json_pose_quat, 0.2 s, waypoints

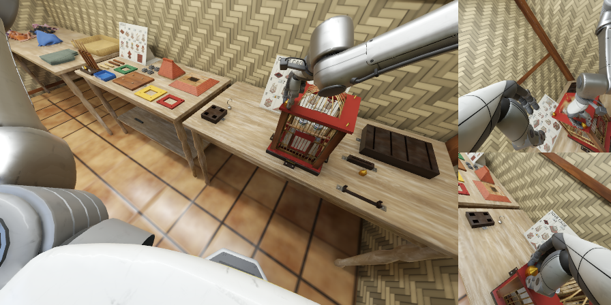R 664 -28 277, -1 0 -100, 99 17 -1, 17, tips 16 34 134, 26 66 135, 7 67 135, -11 46 61. L 635 149 581, 22 -26 -94, -60 72 -34, 42, tips 14 -22 134, 25 -80 135, 7 -80 135, -11 -80 131. Base. Camera 130 24 585, 61 20 -77, 31 -95 0
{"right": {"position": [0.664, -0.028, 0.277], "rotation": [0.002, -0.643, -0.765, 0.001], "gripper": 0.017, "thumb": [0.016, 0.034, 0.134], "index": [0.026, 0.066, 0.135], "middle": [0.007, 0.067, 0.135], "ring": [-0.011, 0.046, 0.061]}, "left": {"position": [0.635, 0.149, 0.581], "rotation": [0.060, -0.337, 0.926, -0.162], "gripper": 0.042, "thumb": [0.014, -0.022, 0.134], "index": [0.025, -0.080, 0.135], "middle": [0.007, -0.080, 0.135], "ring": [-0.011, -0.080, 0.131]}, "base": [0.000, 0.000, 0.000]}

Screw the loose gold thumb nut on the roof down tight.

{"right": {"position": [0.664, -0.026, 0.278], "rotation": [-0.001, -0.794, -0.608, 0.004], "gripper": 0.002, "thumb": [0.017, 0.057, 0.126], "index": [0.024, 0.055, 0.131], "middle": [0.006, 0.056, 0.130], "ring": [-0.011, 0.047, 0.060]}, "left": {"position": [0.634, 0.150, 0.581], "rotation": [0.060, -0.337, 0.926, -0.163], "thumb": [0.013, -0.022, 0.134], "ring": [-0.011, -0.081, 0.131]}}
